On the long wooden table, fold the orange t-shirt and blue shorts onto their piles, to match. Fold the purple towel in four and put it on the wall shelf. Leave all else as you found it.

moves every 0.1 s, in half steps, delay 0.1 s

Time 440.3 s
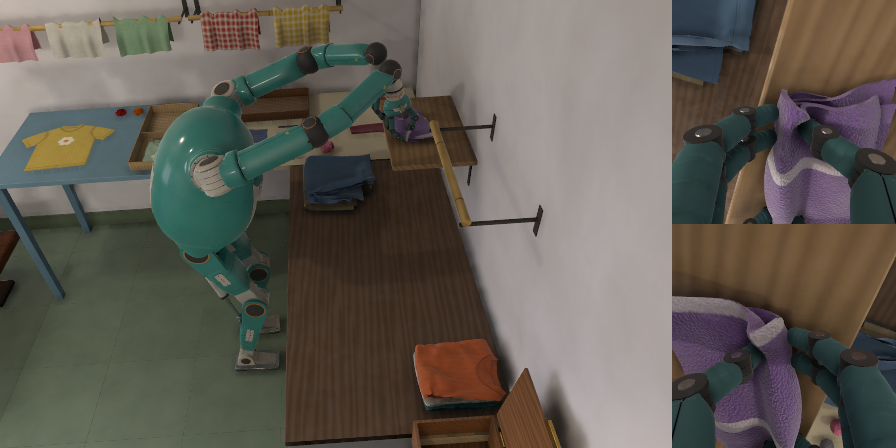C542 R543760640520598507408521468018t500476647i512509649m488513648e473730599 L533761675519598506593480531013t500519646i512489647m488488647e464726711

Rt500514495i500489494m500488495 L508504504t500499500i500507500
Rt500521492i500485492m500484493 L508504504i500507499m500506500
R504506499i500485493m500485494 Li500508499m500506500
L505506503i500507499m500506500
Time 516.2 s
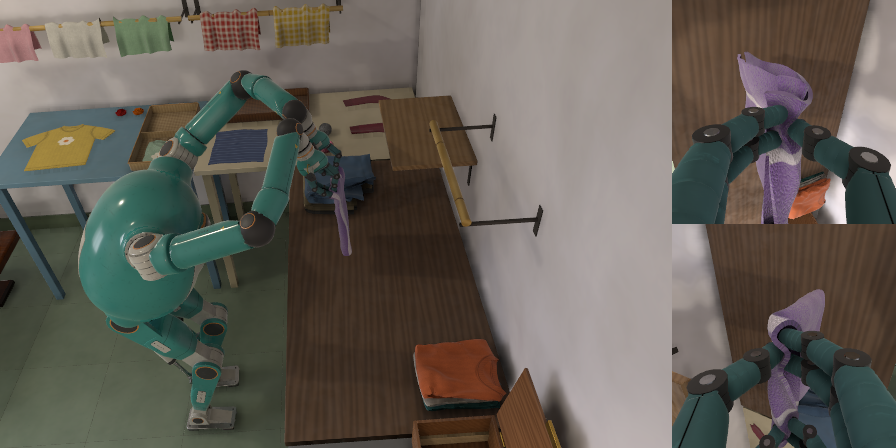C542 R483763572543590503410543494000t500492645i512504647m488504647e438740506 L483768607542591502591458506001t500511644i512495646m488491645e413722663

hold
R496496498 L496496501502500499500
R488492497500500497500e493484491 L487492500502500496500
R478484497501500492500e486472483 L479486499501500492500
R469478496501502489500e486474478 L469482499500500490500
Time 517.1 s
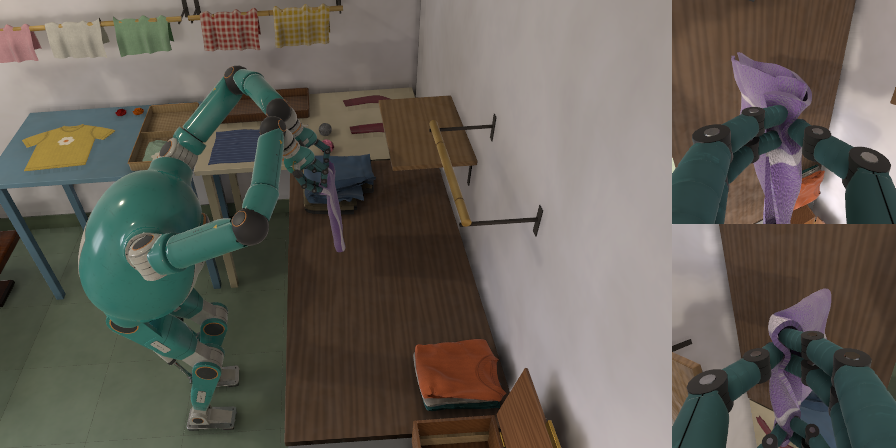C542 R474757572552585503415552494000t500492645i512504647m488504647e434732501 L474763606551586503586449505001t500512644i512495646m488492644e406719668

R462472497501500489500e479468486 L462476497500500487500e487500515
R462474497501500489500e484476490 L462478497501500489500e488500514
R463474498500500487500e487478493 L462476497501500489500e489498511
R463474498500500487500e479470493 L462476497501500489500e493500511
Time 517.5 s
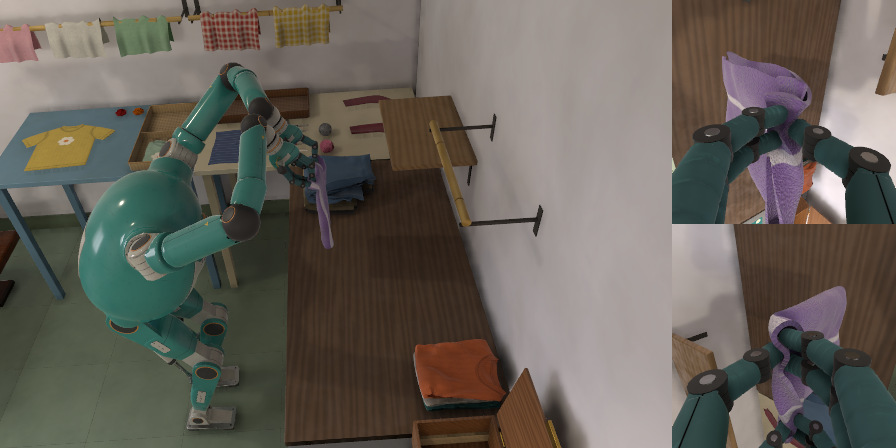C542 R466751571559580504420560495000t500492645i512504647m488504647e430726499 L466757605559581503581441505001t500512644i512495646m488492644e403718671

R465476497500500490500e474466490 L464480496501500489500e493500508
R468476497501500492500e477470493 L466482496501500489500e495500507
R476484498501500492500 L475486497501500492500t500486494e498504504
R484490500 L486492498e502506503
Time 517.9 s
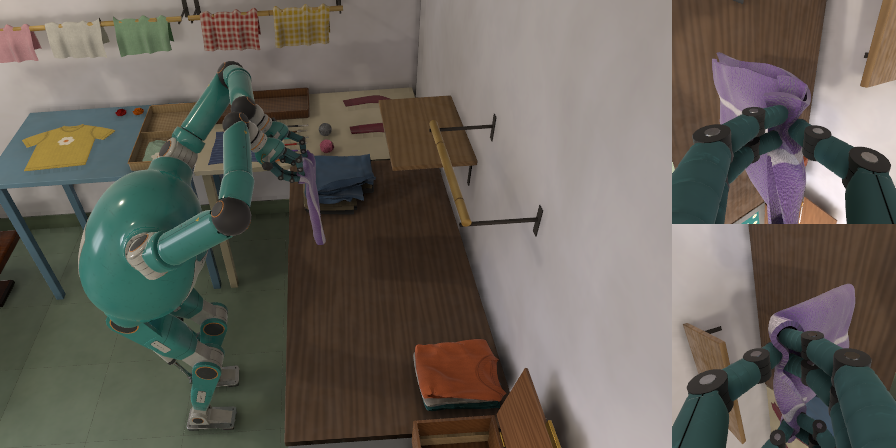C542 R459745571566575504425566495000t500492645i512504647m488504647e426720497 L459753604566575504575434505001t500512644i512495646m488492644e402719673

R494496499 L494496499
L500498500500500500500i500513494m500507497
L500500500
hold
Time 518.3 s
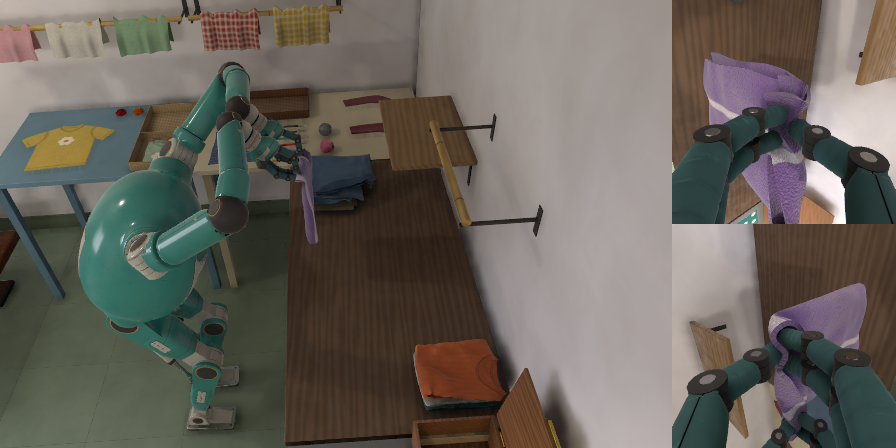C542 R458745571567574504426567495000t500492645i512504647m488504647e425720497 L458752604566575504575434505001t500512644i512495646m488492644e402719673

hold
hold
R497492500e504500502 L497492500e509504498
R494472499500500497500e511498507 L494474499500500497500e520506500
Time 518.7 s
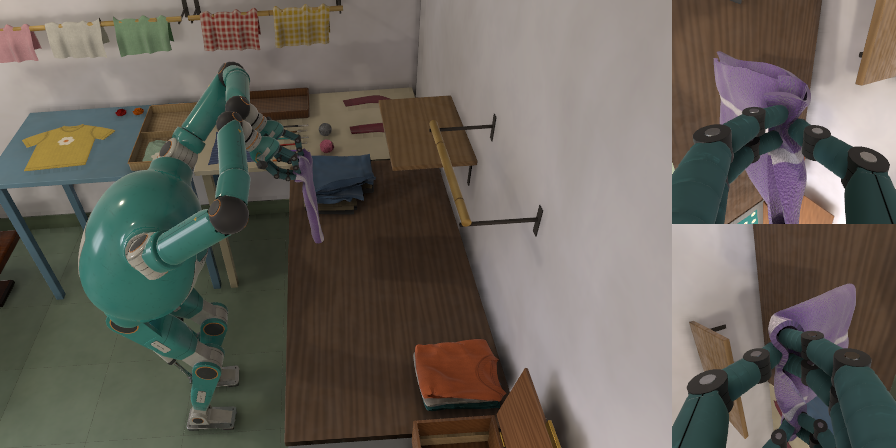C542 R458745571567574504426567495000t500492645i512504647m488504647e426720498 L457752604566575504575434505001t500512644i512495646m488492644e403720673

R493454501e507486509 L494454499e520496497
R493442501500500497500e501476512 L496442501500500497500e516488495
R494438499e496472511 L497440500e511482491
R497450500e491472507 L499450498e504478492
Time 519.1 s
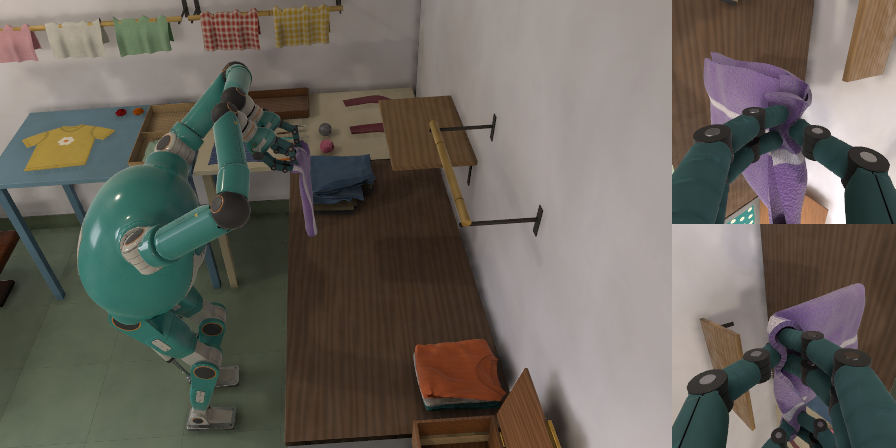C542 R456733571568573505427569495000t500492645i512504647m488504647e426715500 L456741604568573504573432504001t500512644i512495646m488492644e406717672

R503462500e487472503 L502460499e499478493
R508478501e488484501 L506478501e498492494
R511500501500500503500e493498501 L510500503500500503500e500504497
R510508503500500503500e497506500 L511508501498500504500e502510499
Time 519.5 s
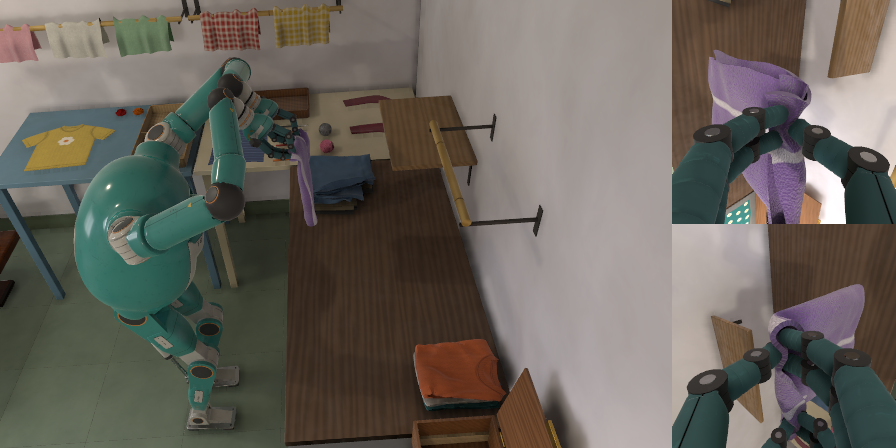C542 R457726571568573504427568495000t500492645i512504647m488504647e423711500 L456733604568573504573432504001t500512644i512495646m488492644e406714670

R507512499
hold
L497494500
hold
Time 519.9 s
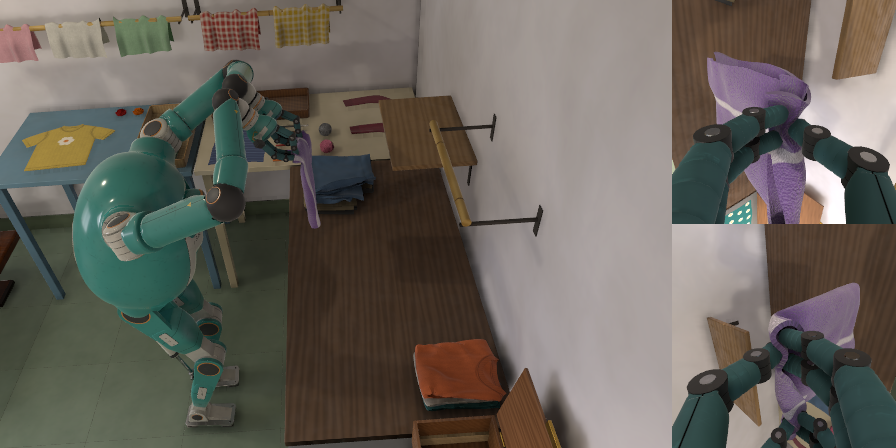C542 R458728571567574504426567495000t500492645i512504647m488504647e424712501 L458735604566575504575434505001t500512644i512495646m488492644e406716670

hold
hold
B503503500
B507508500
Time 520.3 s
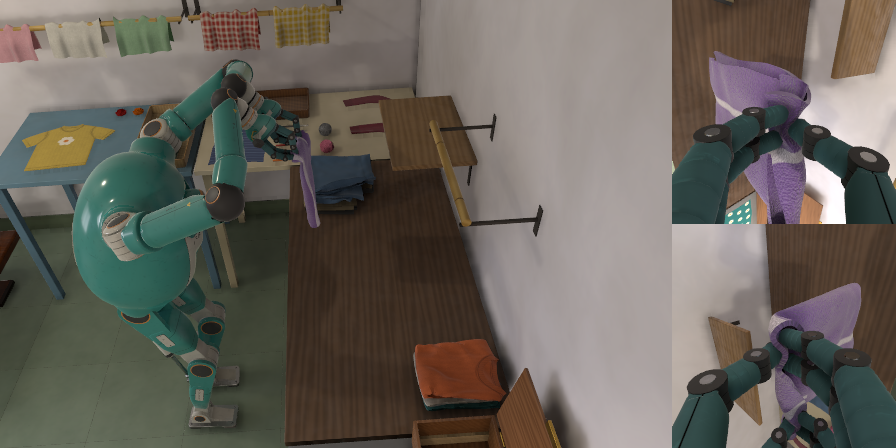C542 R458727571567574504426567495000t500492645i512504647m488504647e424712501 L458735604566575504575434505001t500512644i512495646m488492644e407716671

B511513500
B515518501
B518522501
B521525500
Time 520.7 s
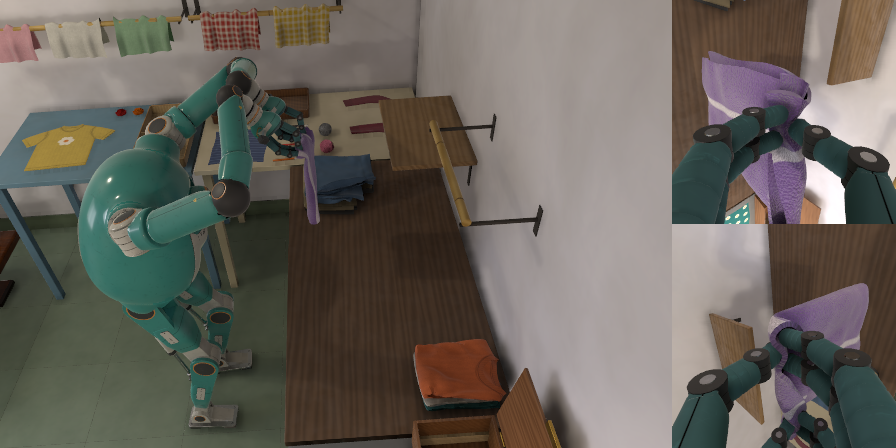C542 R462727576567574504426567495000t500492645i512504647m488504647e428712506 L461735609566575504575434505001t500512644i512495646m488492644e410716676

B524528500
B526531501
B528534501
B530536501
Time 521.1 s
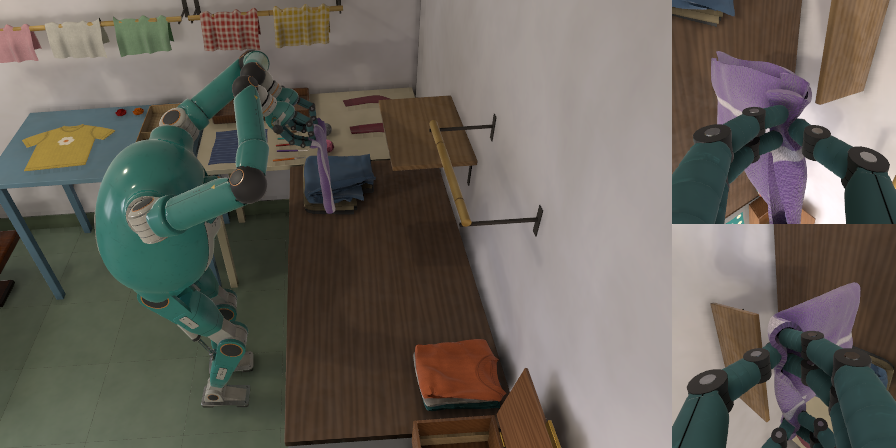C542 R472727591567574504426567495000t500492645i512504647m488504647e440712523 L472735624566575504575434505001t500512644i512495646m488492644e422716693

B531536501
R500500500 B531537501
B532537501
B531537501
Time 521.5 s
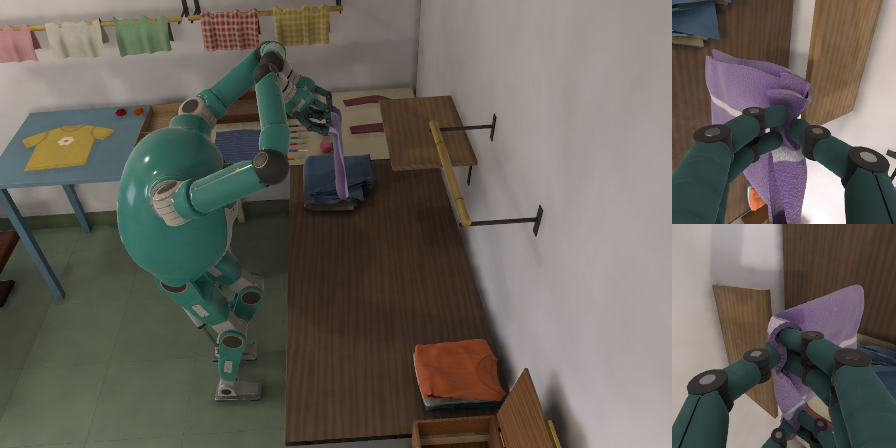C542 R483727606567574504426567495000t500492645i512504647m488504647e450712536 L483735639566575504575434505001t500512644i512495646m488492644e431716705

B530536501
B529535501
B527532500
B525529500
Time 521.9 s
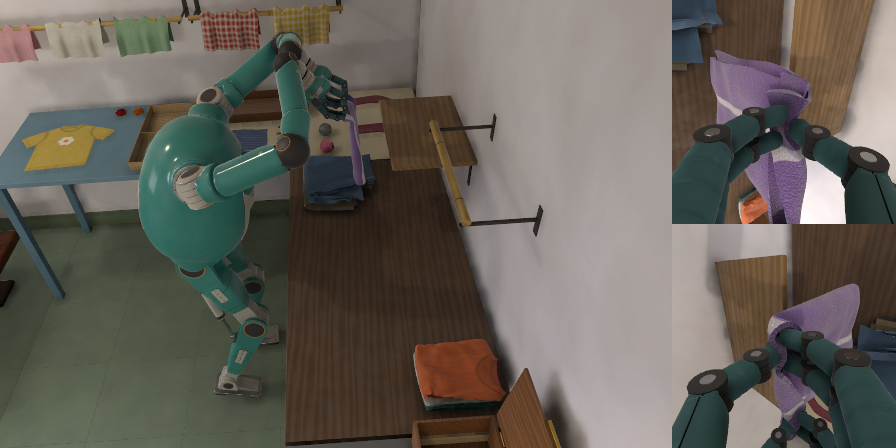C542 R497727626567574505426567494000t500492645i512504647m488504647e465712556 L496735659566575504575434506001t500512644i512495646m488492644e446716726

B522526501
B519522501
B516519500
B512515500
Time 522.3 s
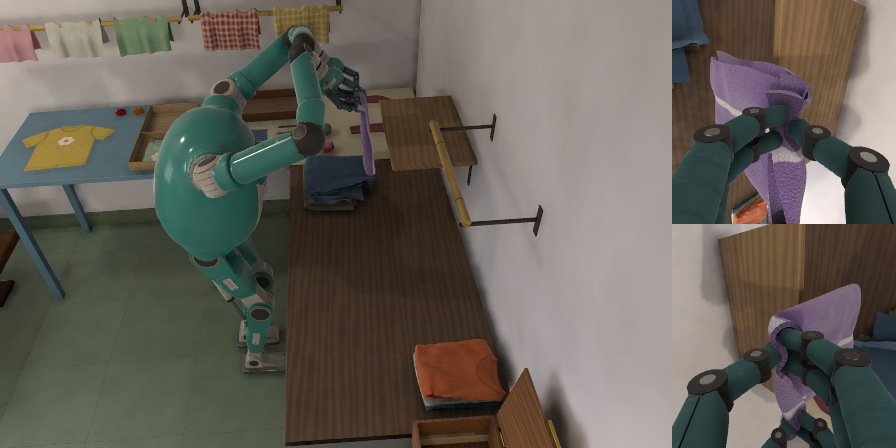C542 R505727636567574505426567494000t500492645i512504647m488504647e471712565 L504735669566575504575434506001t500512644i512495646m488492644e452716735

B508510500
B504505500
hold
hold
